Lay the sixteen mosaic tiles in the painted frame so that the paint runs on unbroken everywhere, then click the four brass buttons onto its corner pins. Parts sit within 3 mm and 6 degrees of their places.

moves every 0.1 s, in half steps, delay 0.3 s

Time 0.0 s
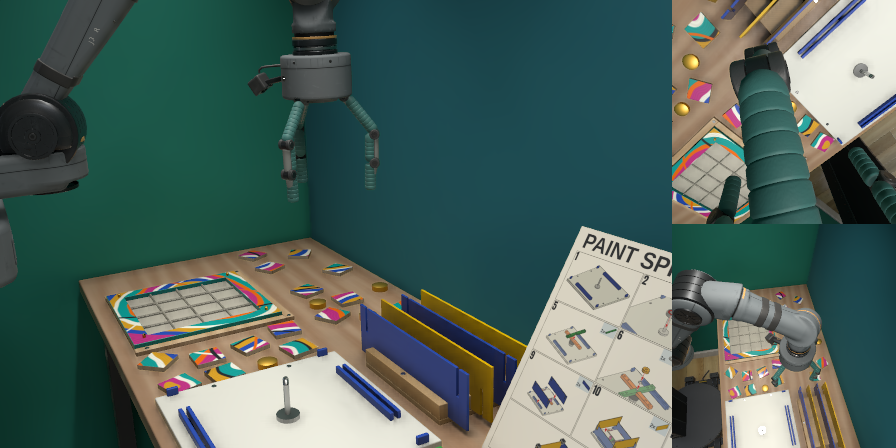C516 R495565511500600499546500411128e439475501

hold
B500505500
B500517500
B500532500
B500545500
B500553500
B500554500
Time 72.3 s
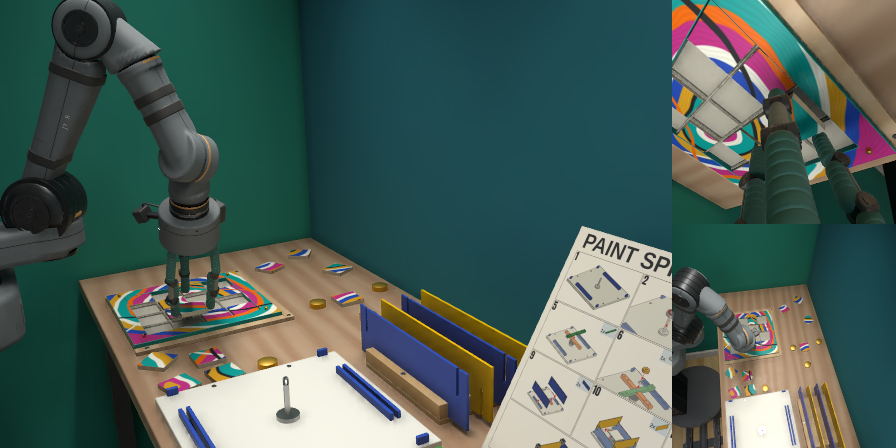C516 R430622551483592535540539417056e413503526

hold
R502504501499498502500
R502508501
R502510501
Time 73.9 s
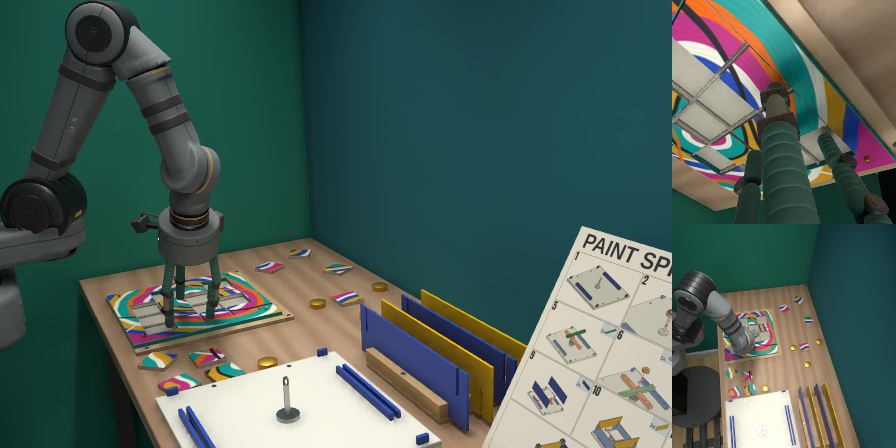C516 R430626551481592534542539418069e416505526

R503480488499498498500
R510476472493498496500
R526480439484498491500
R541490406475498486500e476492489
R547504391471498485500
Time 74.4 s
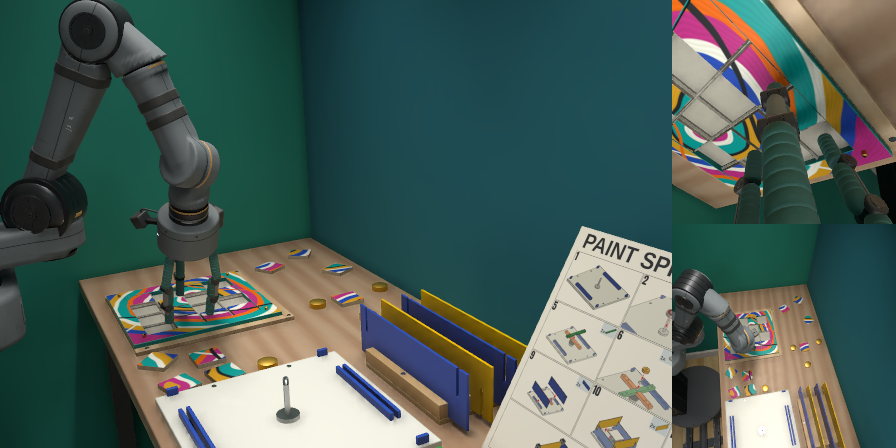C516 R430623550482592534542538418069e413504526

R546516395471498485500
R534522422478498489500
R519522458487498494500
R507514483
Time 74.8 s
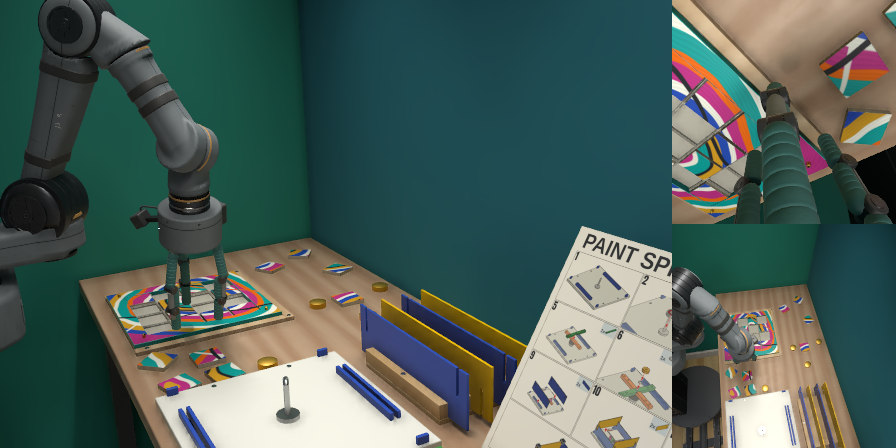C516 R439621529492598516547518413069e409502522

hold
hold
hold
R500510500498500499500
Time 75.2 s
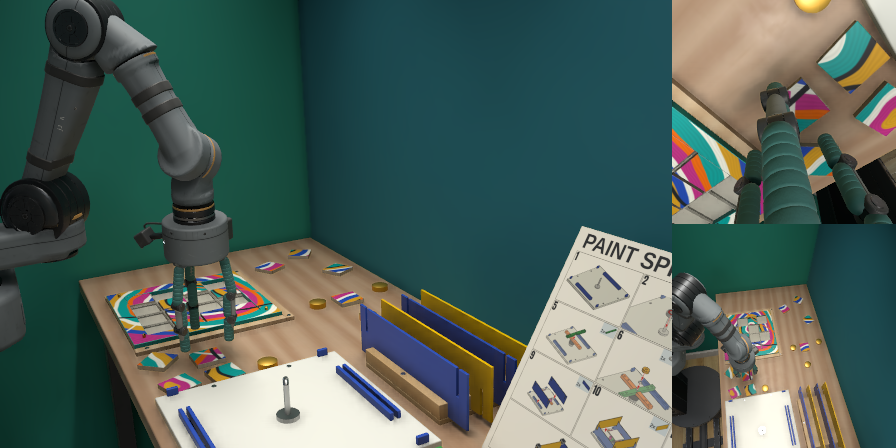C516 R442624521495600508548509413069e412503521

R500520500
R500524500
R500520500
R500512500
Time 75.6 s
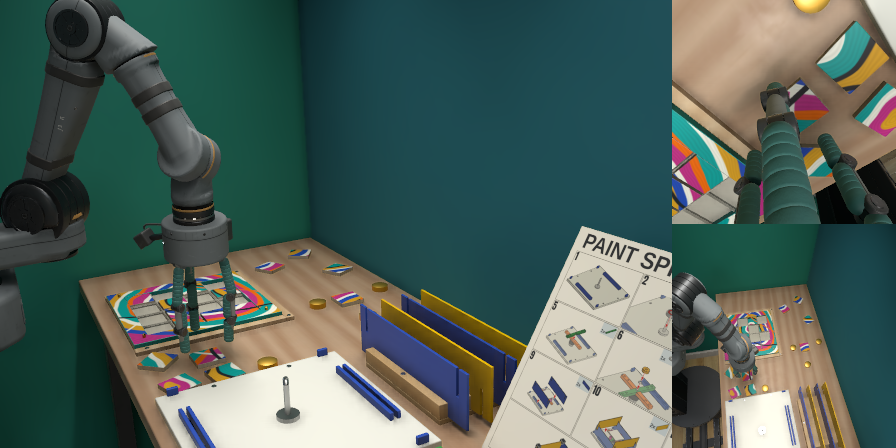C516 R442626521496600507548508413069e414504521

R498508499
hold
hold
hold
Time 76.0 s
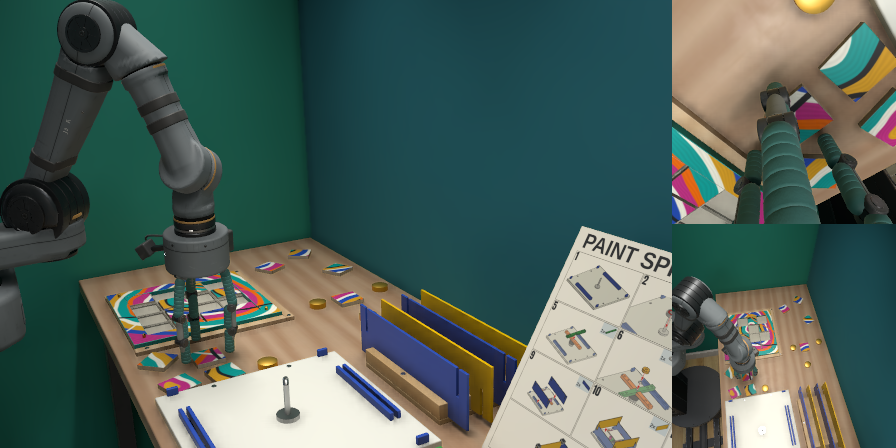C516 R442630521496600507548508413069e416505520

R500500500500500500486
hold
hold
hold
hold
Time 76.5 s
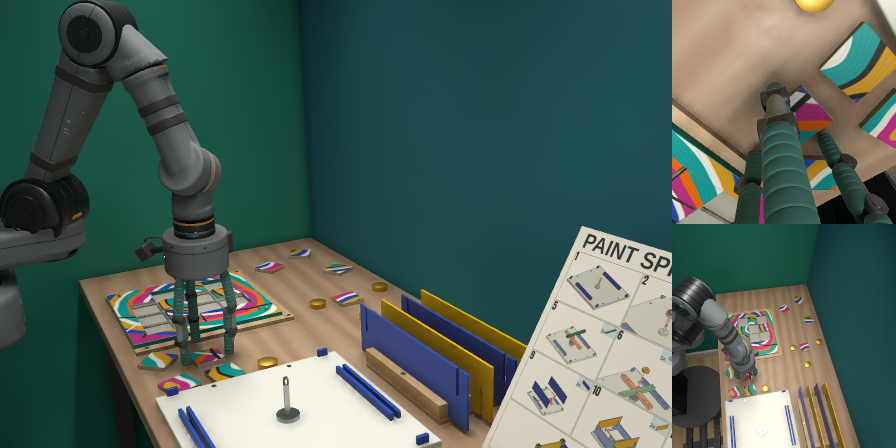C516 R442630521496600507548508413064e417505520

hold
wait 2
R500492500
R499486502
R496480505500494500500
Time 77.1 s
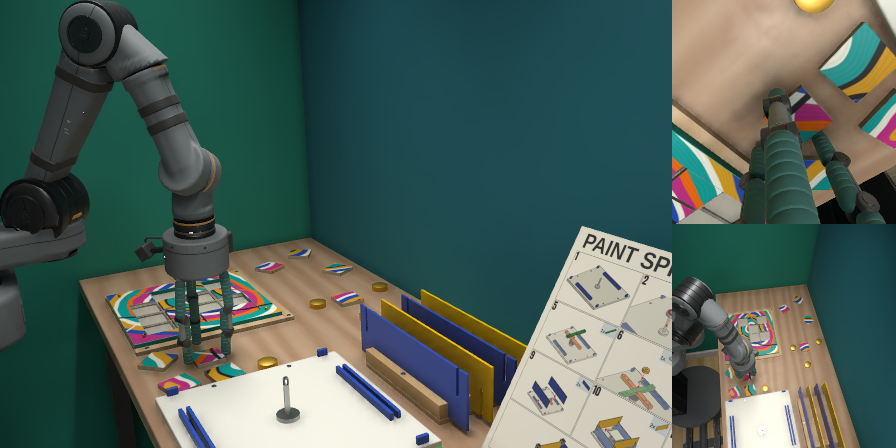C516 R442630521496600507548508413057e417505520

R488474511500486500500
R474466526500468500500
R456458541500448500500
R442450556500430500500
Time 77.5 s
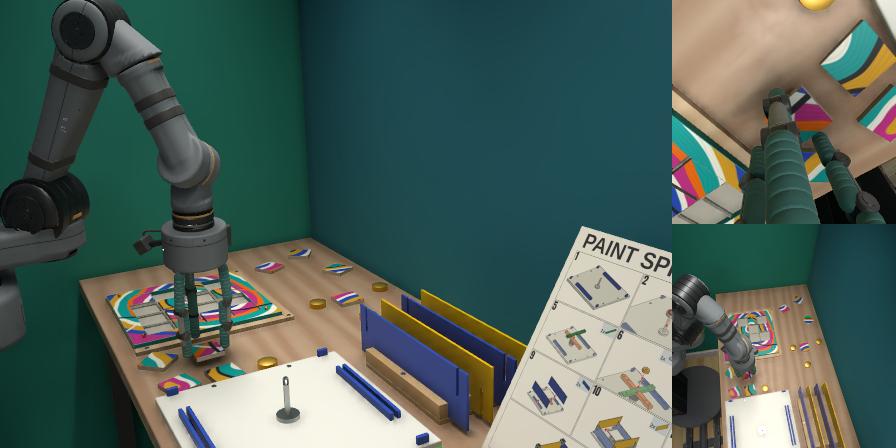C516 R441626522495600507552508415057e412503522

R433444564500418500500
R430440567499414502500
R432444567499412502500
R434478566501412502500
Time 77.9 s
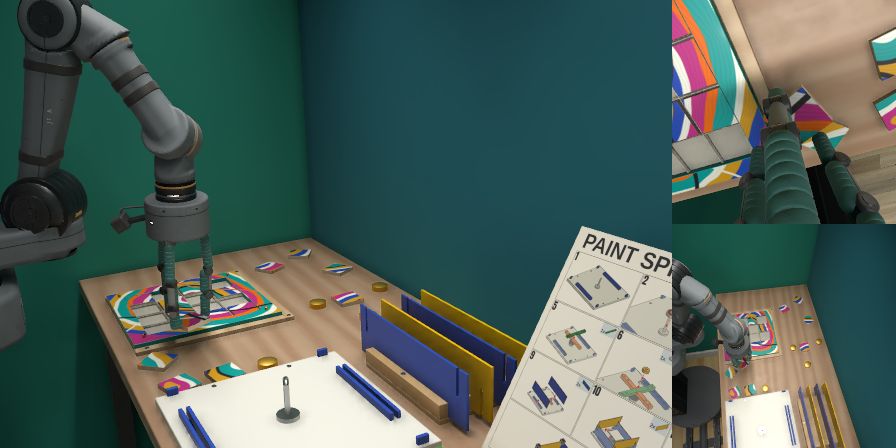C516 R431616531494600504582508444057e400499527

R439516563501416502500e474500532
R456534551501434502500e491500558
R466536538499452502500e496502562
R473536527499462502500e502506555
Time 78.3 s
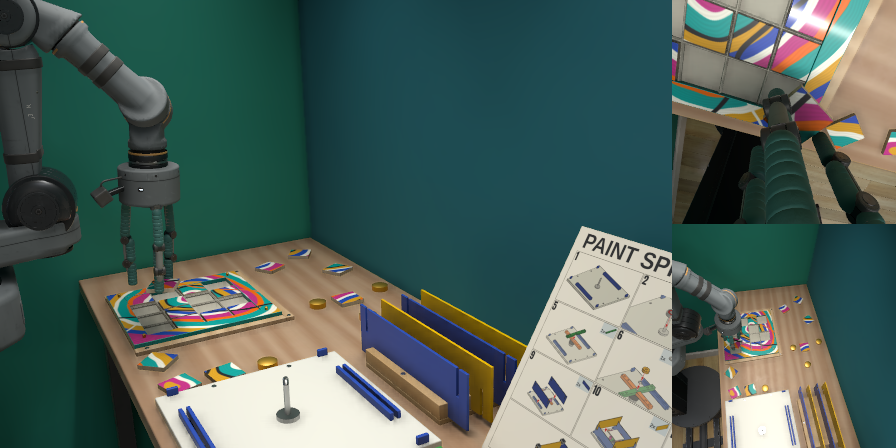C516 R415610547493600498599508514057e379497533

R482546520500472500500e517510549
R490556514500484500500e531516543
R496540505500492500500e524514526
R499514502e507504506
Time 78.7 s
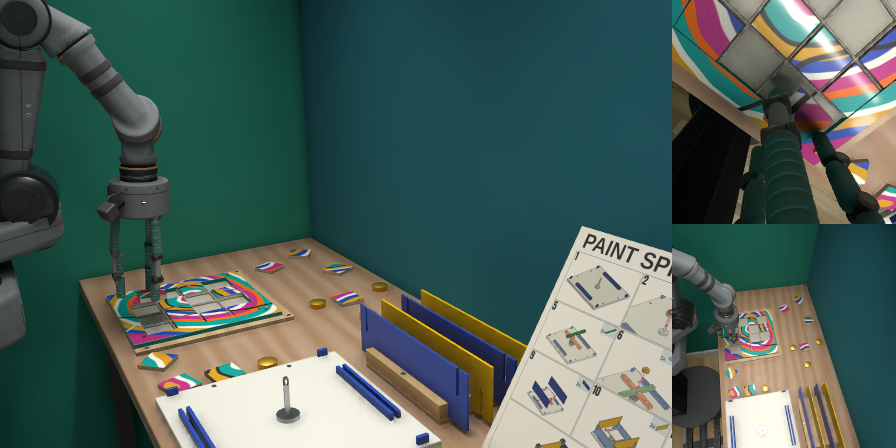C516 R410617554492600496591509542057e379498543

Re498498499
hold
hold
R500506500
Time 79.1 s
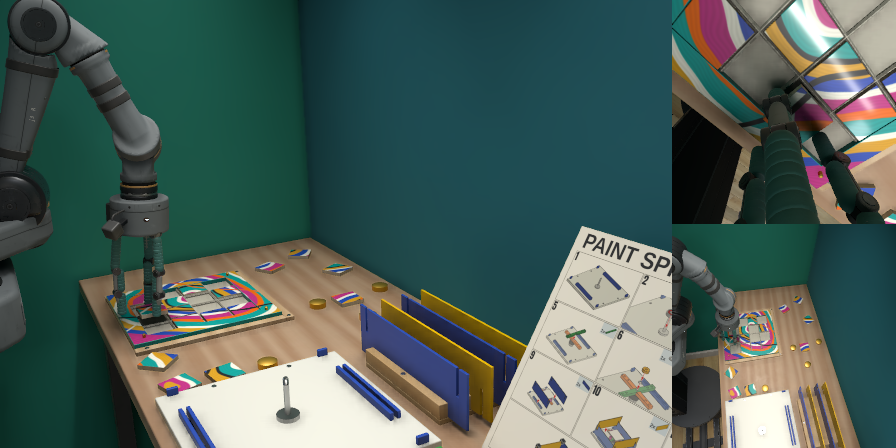C516 R409624555492600496588509547057e384501549

R501514498
R500516500
R500512500
R500508500e500506508
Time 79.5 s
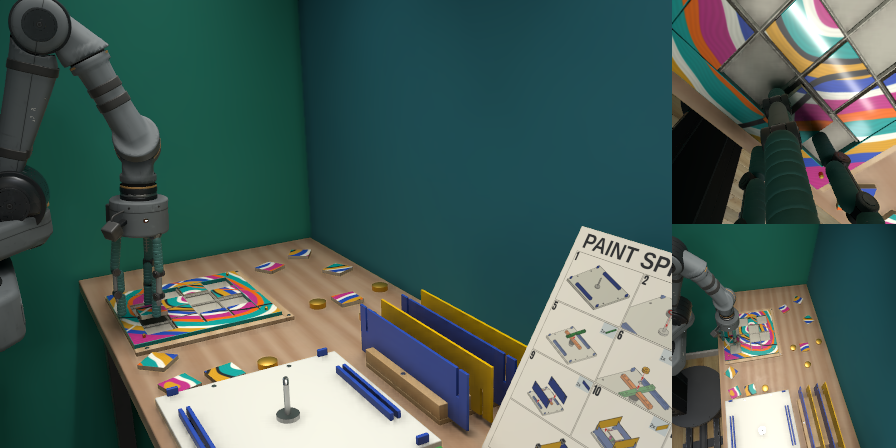C516 R409626555492600496588509546057e386501549

R500506500
hold
R502502499499500498511
hold
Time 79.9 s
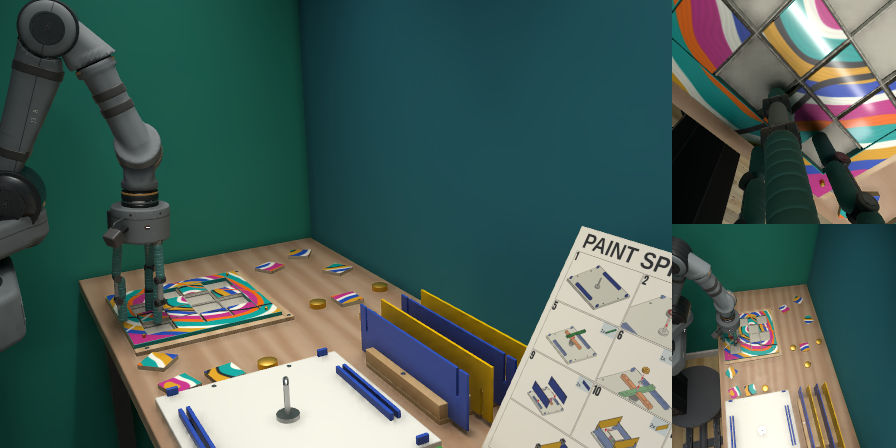C516 R408628555492600496588509546057e387502551

hold
hold
hold
hold
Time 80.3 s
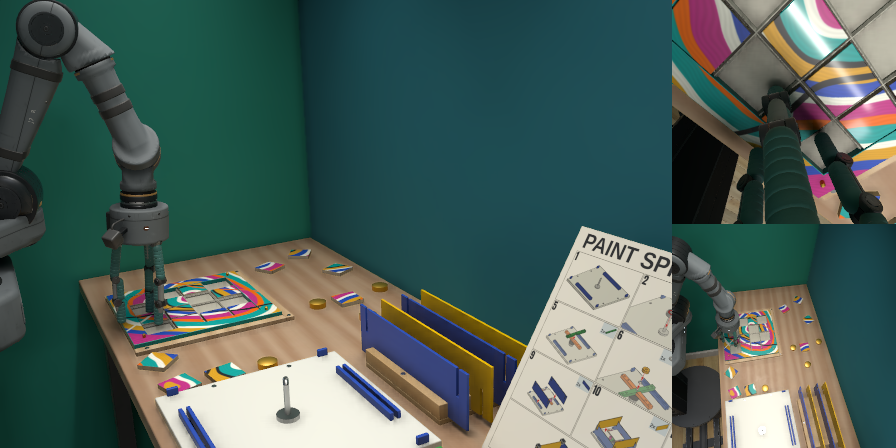C516 R409628555493600495588508546068e387502551

R498492501
R498486499e480498498
R502480492502504501500e475496493
R505474483500512500500e474496488
R518466460500528500500e473494477
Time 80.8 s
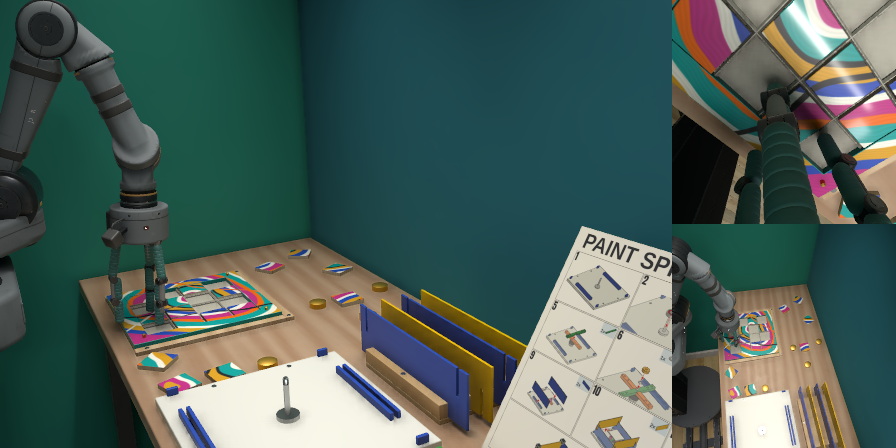C516 R409627555493600495588508546068e385502551

R528464435501544498500e480496469
R537472411501558498500e501498463
R545486397498568499500
R550498390499572502500
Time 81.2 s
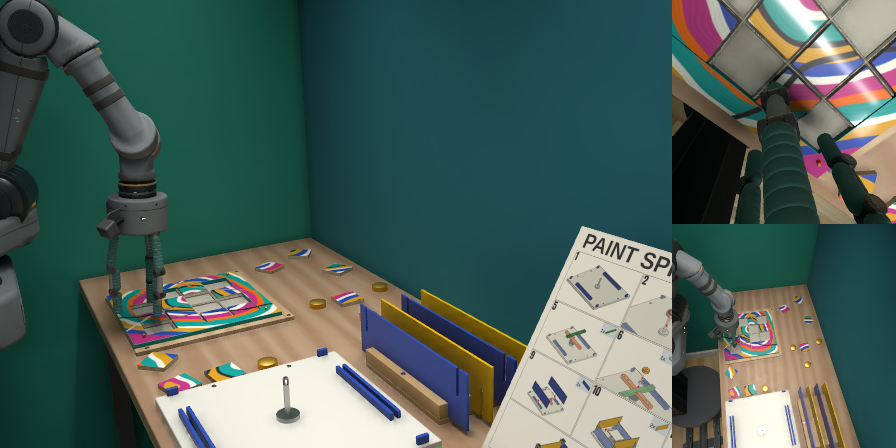C516 R411622550493600497593508536068e380501548

R552504388499572502500
R552508388498570499500
R549512391498570499500
R546518403499562502500
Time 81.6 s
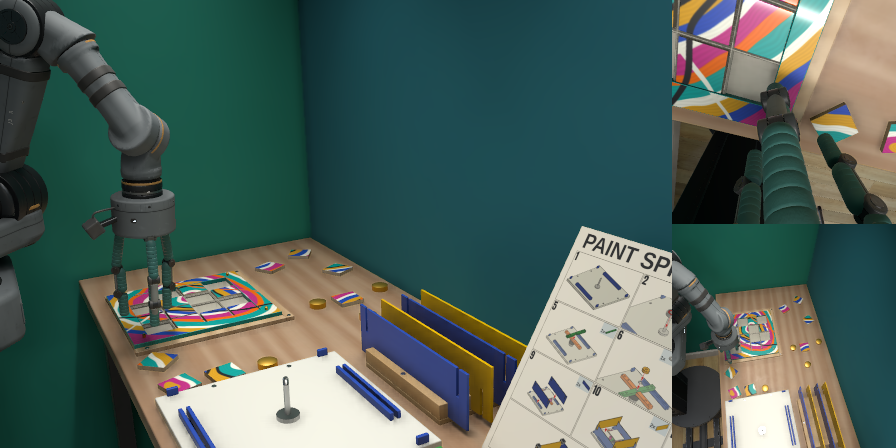C516 R419618529493600501599508489068e385501538

R540520422499550502500
R526522449498532499500
R512522474498516499500
R504512493
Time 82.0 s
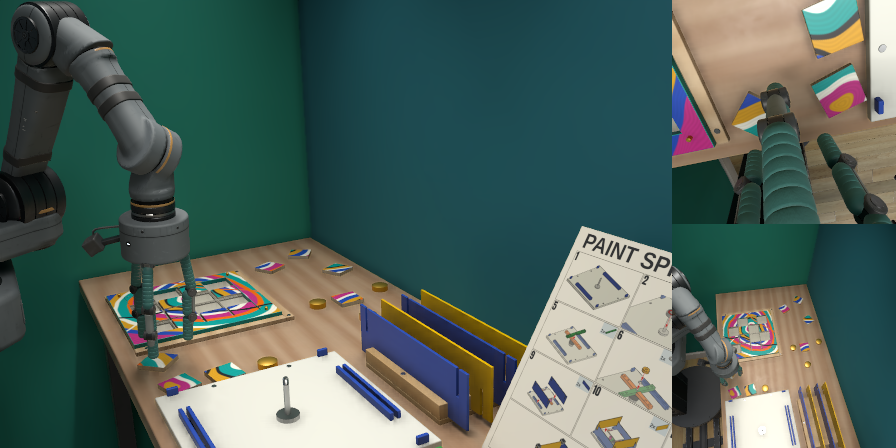C516 R431621503493600506577510437068e402506520

R502504499
hold
hold
R499510502
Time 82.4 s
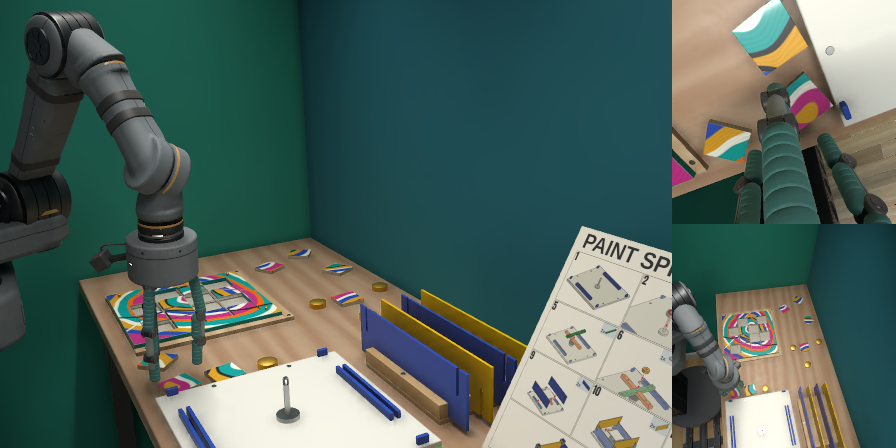C516 R434624498493600506569510429068e405508517

R499520502
R500522500
R500518500
R500514500
